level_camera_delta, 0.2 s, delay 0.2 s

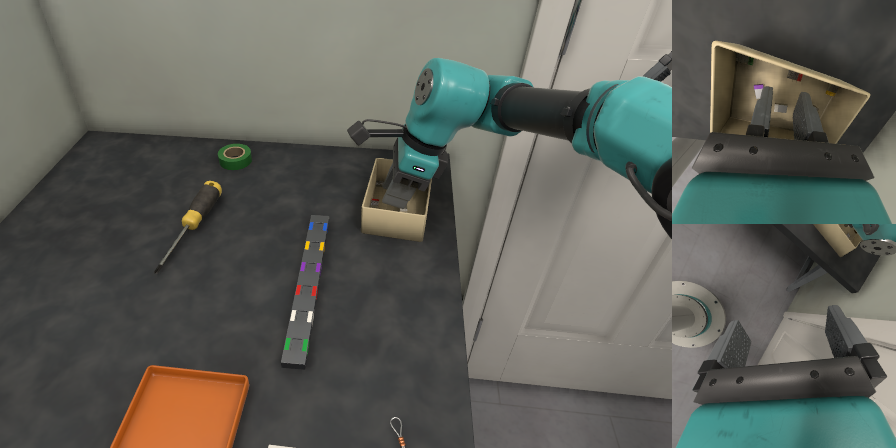R 421 321 558, -59 81 -3, -51 -33 79, 94. L 96 501 644, -31 95 3, 9 -1 100, 28. Camera 1342, 0 66 75, 100 0 0

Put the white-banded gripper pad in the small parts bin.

R500500500 L504425496502499516540
